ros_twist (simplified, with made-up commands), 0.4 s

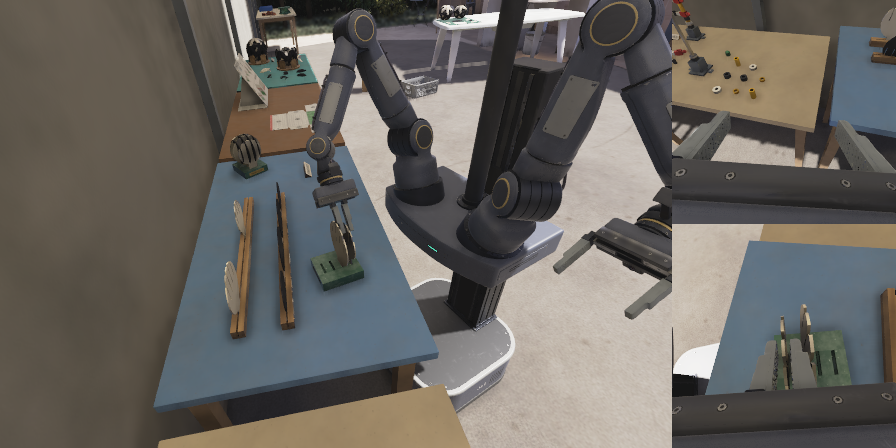R 389 -49 143, 9 66 -74, 99 -14 0, 12. L 191 430 247, 88 -6 -47, -13 -98 -13, 110. Base. Camera 717 562 694, -35 -71 -61, -87 49 -7

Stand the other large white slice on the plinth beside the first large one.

right_twist: {linear: {x: 0.040, y: -0.005, z: 0.140}, angular: {x: -0.01, y: -0.01, z: -0.04}}
right_gripper: {position: 0.019}
left_twist: {linear: {x: -0.001, y: 0.000, z: 0.000}, angular: {x: 0.00, y: 0.00, z: 0.00}}
left_gripper: {position: 0.110}
cmd_vel: {linear: {x: 0.000, y: 0.000}, angular: {z: 0.000}}
